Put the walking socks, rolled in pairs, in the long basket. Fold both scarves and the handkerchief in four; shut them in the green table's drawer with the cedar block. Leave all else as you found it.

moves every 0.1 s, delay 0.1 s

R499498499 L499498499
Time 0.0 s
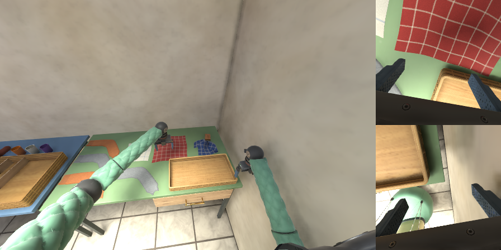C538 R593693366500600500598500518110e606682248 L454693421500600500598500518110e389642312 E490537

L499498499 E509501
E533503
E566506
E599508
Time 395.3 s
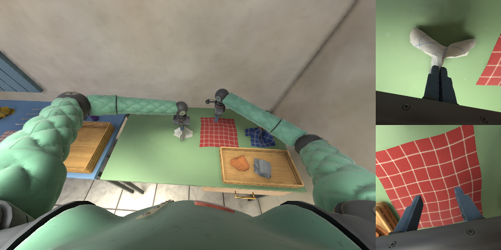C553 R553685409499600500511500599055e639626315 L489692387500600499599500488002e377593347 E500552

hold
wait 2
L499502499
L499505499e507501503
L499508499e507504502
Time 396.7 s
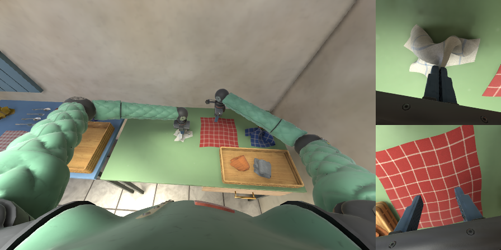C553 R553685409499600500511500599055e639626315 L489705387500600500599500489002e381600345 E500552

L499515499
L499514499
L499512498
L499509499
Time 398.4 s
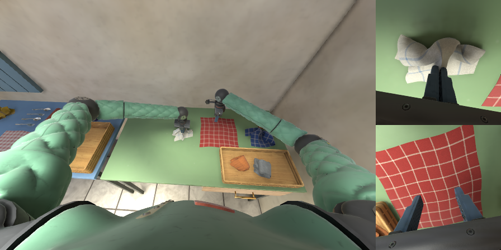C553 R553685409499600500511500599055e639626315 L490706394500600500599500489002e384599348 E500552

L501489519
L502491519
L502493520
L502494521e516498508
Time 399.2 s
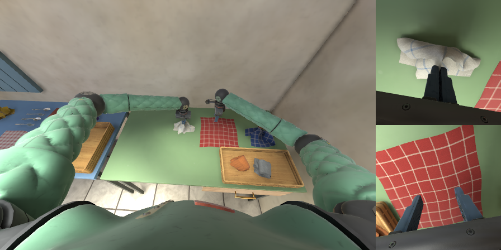C553 R553685409499600500511500599055e638626315 L492702412500600500599500489002e392597352 E500552

L501506517
L501507515
L500506512
L499505508
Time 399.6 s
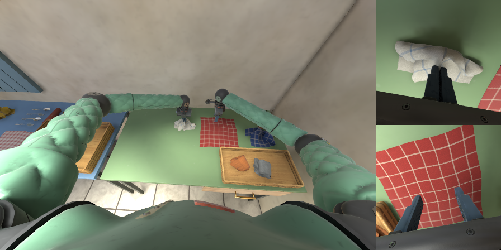C553 R553685409499600500511500599055e638626315 L493704418500600500599500489002e396599353 E500552

hold
L499499500
hold
hold
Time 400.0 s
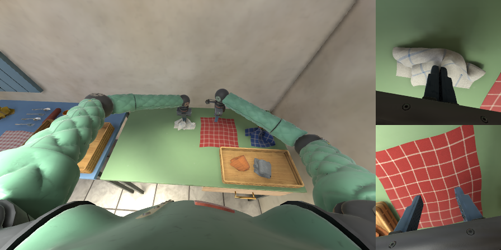C553 R553685409499600500511500599055e638626315 L492706421500600500599500489002e397600353 E500552

L500499499 E502500
E514499
E539498
E571497
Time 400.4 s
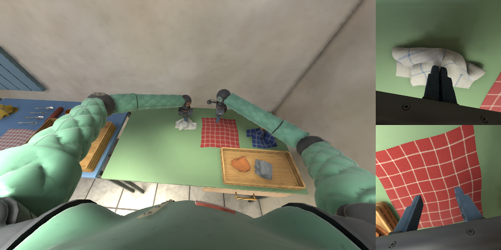C552 R563685406499600500516500599055e643626307 L503706421500600500599500484002e404600358 E503552

E603495
E630494
E647492
E656492
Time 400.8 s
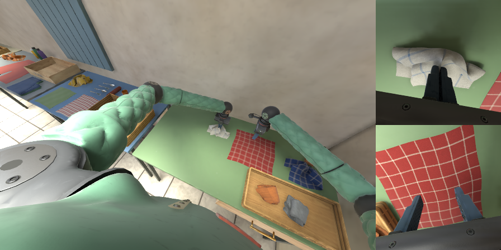C551 R638685355499600500562500579055e661627230 L592707396500600500579500439002e476600388 E532550

L499498500 E655492
Le508501496 E643493
E624494
E595495
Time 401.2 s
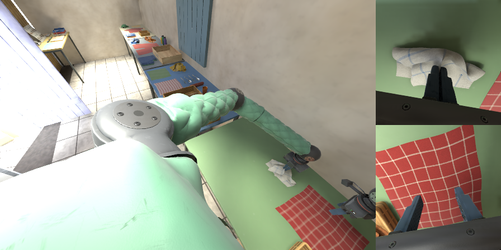C549 R683686250499600501596500528055e628628135 L671707311500600500528500404002e573600373 E568549

E561497
hold
hold
hold
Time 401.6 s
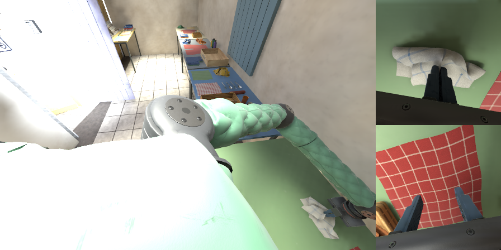C548 R683686212500600501600500507055e605628111 L684707273500600500507500400002e600600355 E580548

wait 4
E491500
E470502
E439503
E407505
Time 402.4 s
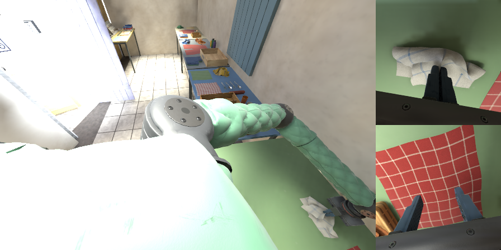C548 R684686223500600501599500513055e613628118 L681707285500600500513500401002e592600361 E576548

E378506
E357507
E346508
E344508
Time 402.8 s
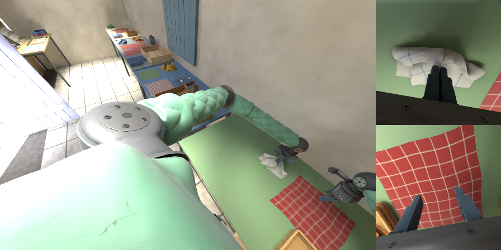C550 R664686316499600500579500561055e655627189 L631707368500600500561500421002e516600390 E546550

E353507
E369506
E395505
E428504
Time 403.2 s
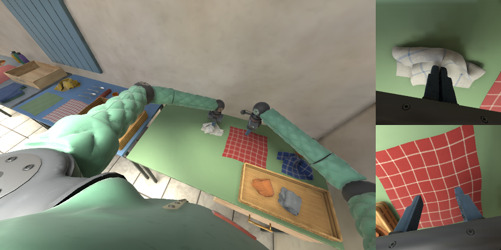C552 R586685396499600500530500595055e651627287 L529706419500600500596500470002e422599370 E511551

hold
hold
hold
hold
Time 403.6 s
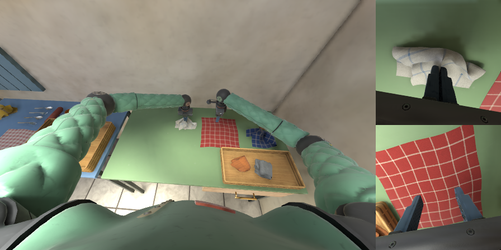C553 R554685409499600500511500599055e639626314 L493706421500600500599500489002e398599354 E500552

hold
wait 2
B498502500
B491507500
B481515499
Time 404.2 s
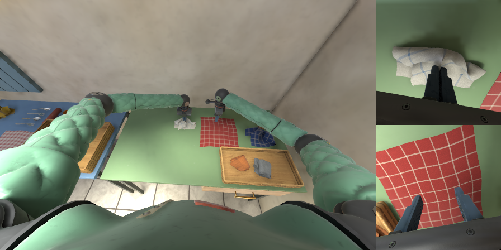C553 R553685409499600500511501599055e637626313 L493706421500600500599500489002e396599352 E500552

B471523499
B462530500
B455535501
B451537501
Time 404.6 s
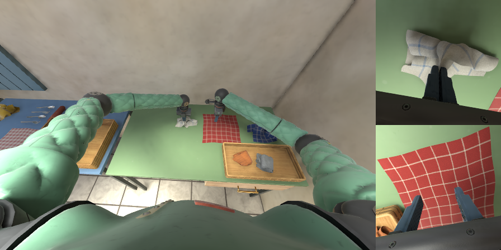C553 R551685407499600500511501599055e634626309 L491706418500600500599500489002e391598347 E500552

B451538500
B452539499
B459534498
B464529499
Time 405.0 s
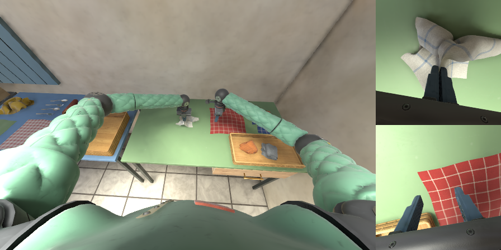C552 R554684410500600500511500599055e638627314 L494705422500600500599500489002e398599353 E500552

B474521500
B484514500
hold
hold
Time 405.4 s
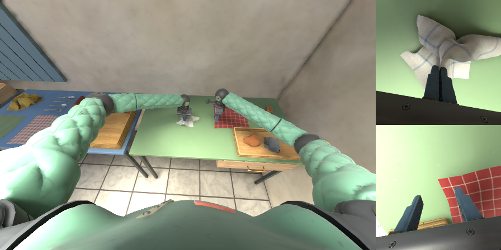C552 R554685411500600500511500599055e639627316 L494706423500600500599500489002e400600355 E500552

hold
hold
hold
hold
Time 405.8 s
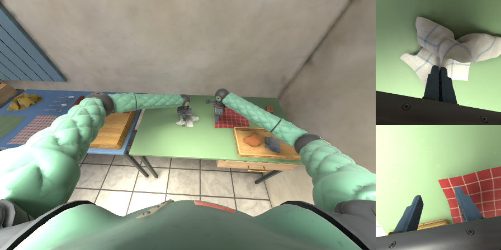C553 R553685409499600499511501599055e638626314 L493706421500600500599500489002e397599352 E500552

hold
hold
hold
hold
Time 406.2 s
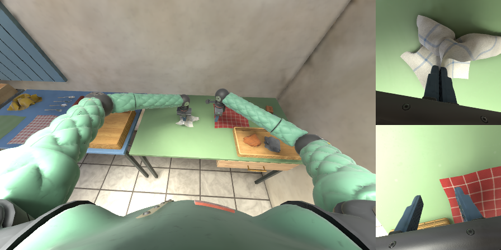C553 R554685409499600500511500599055e639626315 L493706421500600500599500489002e398599354 E500552

hold
L499498498
hold
R498498496 L498498497
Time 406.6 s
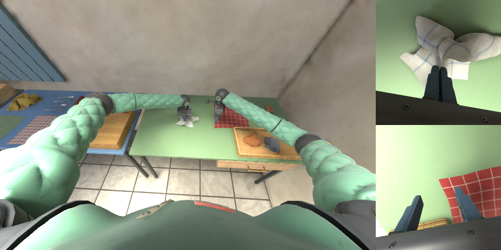C553 R553685409499600500511500599055e638626314 L493706421500600500599500489002e397599353 E500552

R498498492502500500500 L498498495
R498498486504499500500 L499499491500499500500
R498498480506499499500 L499499486
R497499475507499499500 L499498482500499500500
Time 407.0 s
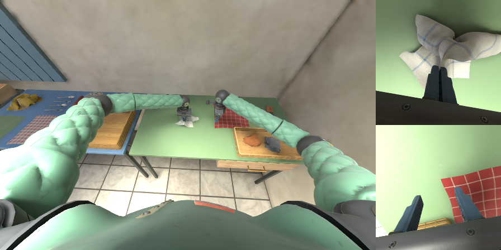C553 R553685405499600504510497599055e642627310 L493706418500600500599500490002e396599352 E500552

R496499470508499499500 L499498479500498500500
R495499468509499499500 L499499477500498500500
R494499469509499499500 L499499478500498500500e498503498
R494499469509498499500 L498499479500498500500e497502498
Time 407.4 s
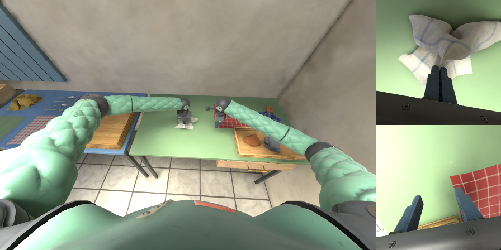C553 R552685393501599516509484598055e649628302 L493706410500600500600500492002e391600351 E500552

R494499470509498499500 L498499480500498500500e497503497
R493499469509499499500 L499499478499498500500e497504497
R492498471509499499500 L499498479500498500500e497504497
R492500470509499499500 L499499479500498500500e497504497
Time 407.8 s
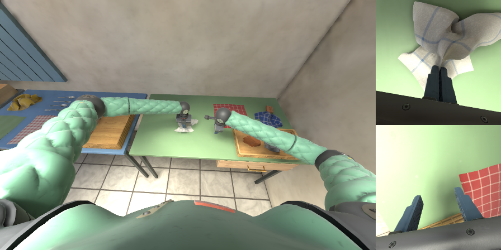C553 R549685381502596530507470595055e654629293 L492706401500600500600500495002e388600349 E500552

R492499471509499499500 L499499479
R492499470509498499500 L498499479500498500500
R491500470510499500500 L498499480500498500500
R490501471511500500500 L499499480500498499500
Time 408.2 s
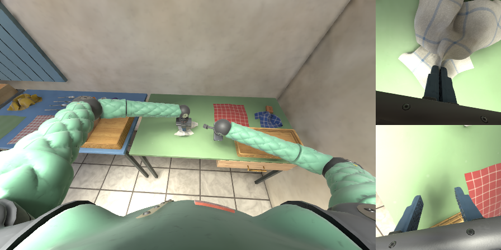C553 R546685369502591542504458590055e657631286 L492706393500600500600500498002e384601348 E500552

R489503471511500499500 L499499480500498500500
R489504470511500499500 L498499480500498500500
R488505470511500499500 L498499480e498502498
R487507471511500499500 L498499481500498500500e499501499
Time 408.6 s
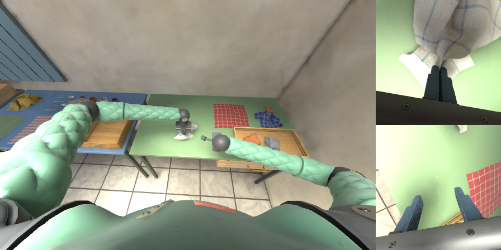C552 R542686357503582557504443582055e657636277 L492706385500600500600500501002e381602346 E500552

R485509470511500499500 L498498481
R486510471511500499500 L498499482499498500500
R485511473511500500500 L498499481499498500500
R485512474511500500500 L498499481500498500500
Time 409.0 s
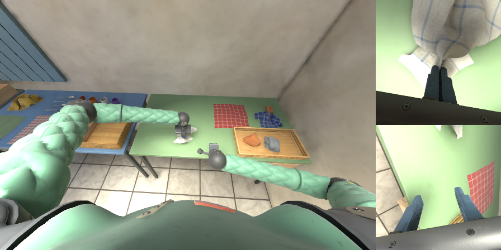C552 R536691345503572569503431572055e654643268 L492706378500600500600500503002e379603345 E500552

R485512477511500499500e488516487 L499499481500498500500
R484512479512500499500e487516489 L499499481500498500500
R484513482513500499500 L499499480
R484513484513500499500 L499499481500498500500
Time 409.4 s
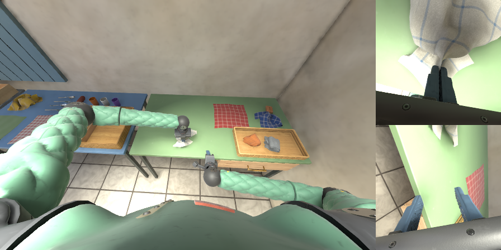C552 R530697335504559581503419559055e649650262 L491706370500600500600500506002e377604343 E500552

R483515485513500499500 L500499481e499502498
R483518485514500499500 L499499481500499500500e499501499
R483520487514500500500 L499499481500499500500
R483522488514500500500 L499499481
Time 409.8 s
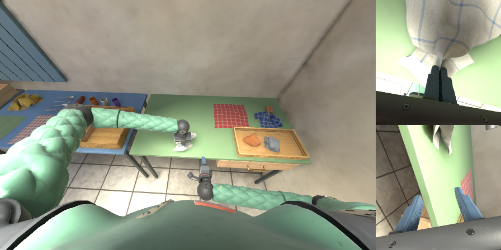C552 R523704330505542591502409542055e641658256 L491706362500600500600500508002e376605342 E500552

R484520491513500499500 L500498483500499500500
R486518493511500499500 L500499485500499500500
R489515494508500499500e485509502 L500499488500499500500
R492511496506499500500 L500499491500499500500
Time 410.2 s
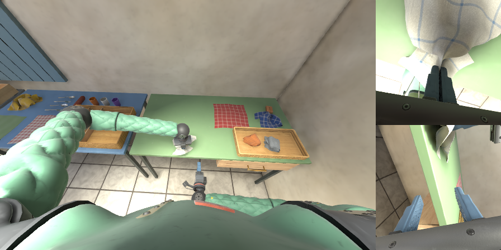C552 R517713326505525597501403525055e633664254 L492706356500600500600500509002e375607340 E500552

hold
R499501498501500500500 L500499498
hold
R500499499
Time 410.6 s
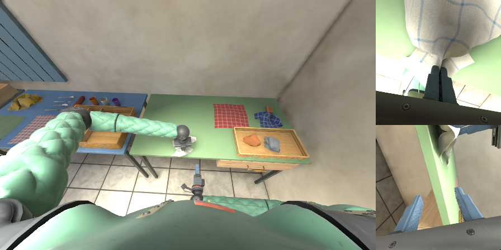C552 R516715326504521598501402521055e631665254 L492706354500600500599500510002e375607340 E500552

hold
hold
R500499500
hold
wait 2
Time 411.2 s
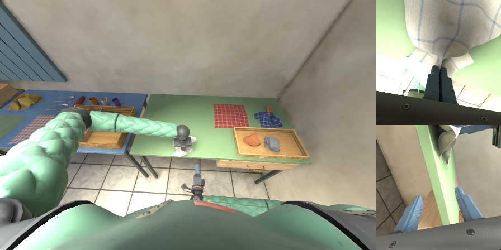C552 R516715326504521598501402521055e631665254 L492706354500600500599500510002e375607340 E500552

L500499498500502500500
R499499499 L500499497500504500500
R498499500 L500499497500507500500
R497499500 L500499496500510500500
R497500500 L500499495500511500500e503494505
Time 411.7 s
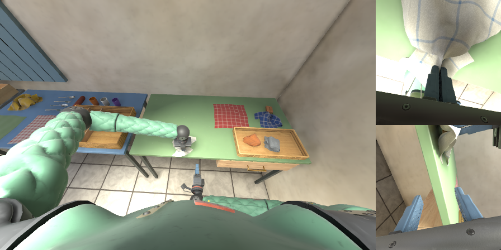C552 R515715326504521598501402521055e631665254 L492706354500600500600500502002e375607341 E500552

R496500500501500500500 L500499495500512500500e503493506
R496499501 L500499496500513500500e503494505
R496499500 L499499495500512500500e502495504
R496499500 L499499495500512500500
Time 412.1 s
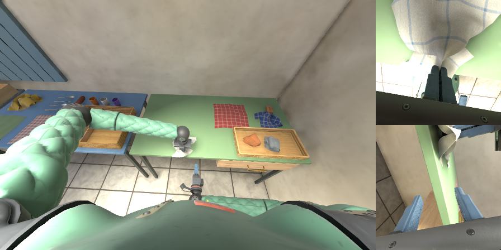C552 R514715327504520598501402520055e630666255 L492706352500600500599500486002e376604342 E500552

R496500500501500500500 L500499495500513500500
R497500501 L500499495500513500500
R497500500 L500499495500512500500
R496499500 L500499495500512500500
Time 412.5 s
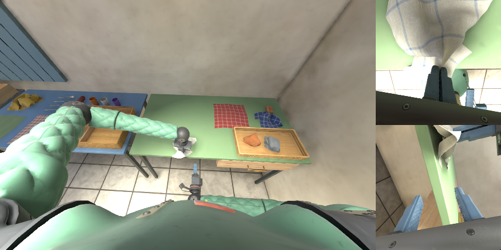C552 R512716327504519598501402519055e628667255 L492706350500600500594500466002e376602344 E500552

R496500500 L500499495500513500500
R497500500501500500500 L500499495500513500500e503493505
R497500500 L500499495500513500500e504492506
R497499500 L501499496500511500500e504494505
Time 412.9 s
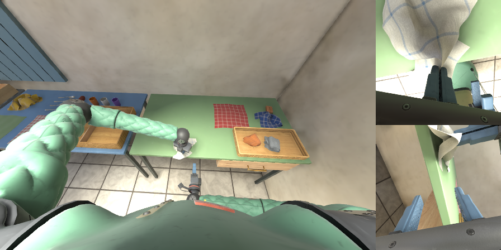C552 R511716328504518598501402518055e626668255 L492707349500600500586500449002e377599346 E500552

R497499500 L500499496500510500500e503495504
R497499500 L500499496500508500500
R498499500501500500500 L500499497500506500500
hold
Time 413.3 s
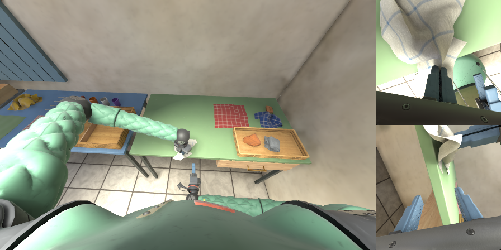C552 R510716328504518598501402518055e625668256 L492707347500600500578500438002e378598347 E500552

L500498498500501500500
hold
L500499499
hold
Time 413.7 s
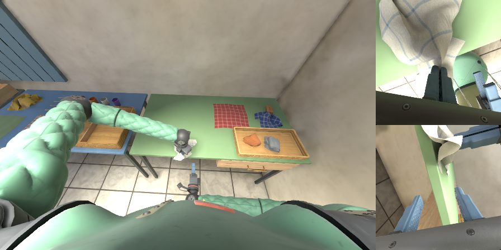C552 R510716328504517598501402517055e625668256 L492706347500600500577500437002e378598347 E500552

hold
L500499496500499500500
L500499493500498500500
L500499490500496500500
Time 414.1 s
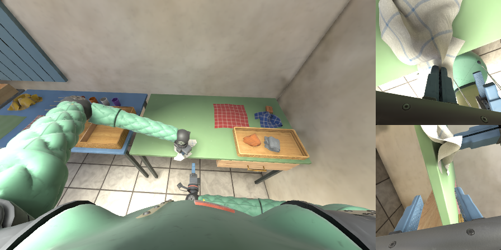C552 R510716328504518598501402517055e625668256 L492707346500600500578500438002e378598346 E500552

L500498487500495500500
L500499485500494500500
L500499484500494500500
L500499484500494500500
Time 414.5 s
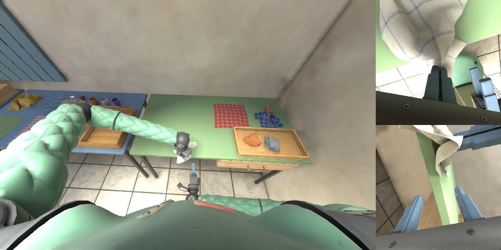C552 R510716328504517598501402517055e625668256 L492707340500600500583500445002e377601344 E500552

L500499486501494500500
L500499489501496500500e500503499
L500498491500497500500
hold
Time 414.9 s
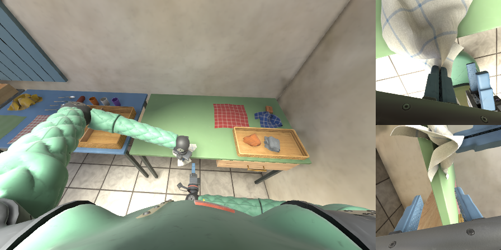C552 R510716328504517598501402517055e625668256 L492706336500600500586500450002e376603343 E500552

hold
hold
hold
L500499499
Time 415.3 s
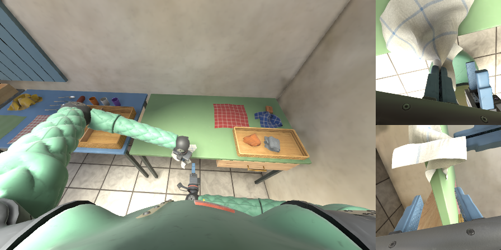C552 R510716328504517598501402517055e625668256 L492706335500600500587500451002e376603343 E500552

hold
hold
hold
hold
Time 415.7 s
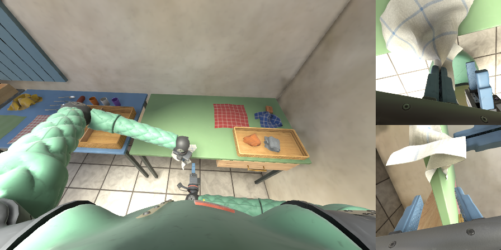C552 R510716328504517598501402517055e625668256 L492706335500600500587500451002e376603343 E500552

hold
hold
hold
hold
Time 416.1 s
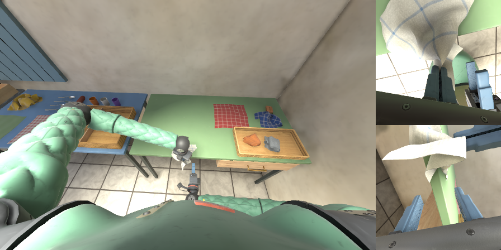C552 R510716328504517598501402517055e625668256 L492706335500600500587500451002e376603343 E500552

hold
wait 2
R499500499500498500500
R499500499501495500497
R499501500501492500500
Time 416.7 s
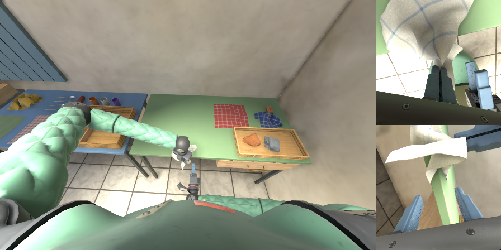C552 R509716328501517599500401517055e627668256 L492706335500600500587500451002e376603343 E500552

R499502500502491500500
R499502500502489501500
R497502500502487501497e515487516
R497502500502487500500
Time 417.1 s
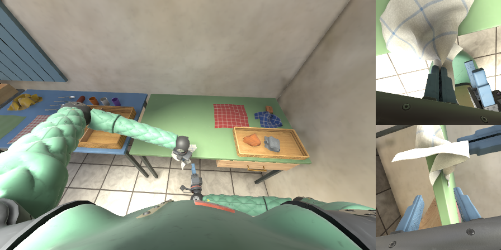C552 R508718328485514598499401514049e632663260 L492706335500600500587500451002e376603343 E500552

R497501501503487500500
R497501501503487501500
R497501501502487501497
R497500501502487500500
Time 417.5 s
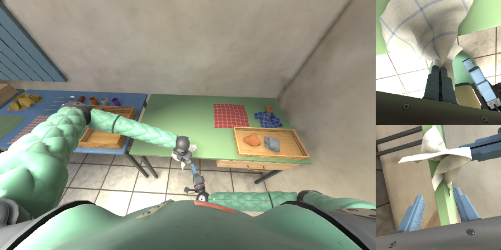C552 R507719329467511594497401510046e638658265 L492706335500600500587500451002e376603343 E500552

R497499501503487500500
R497499501502488501500e508487518
R496499503502489501496
R495499507
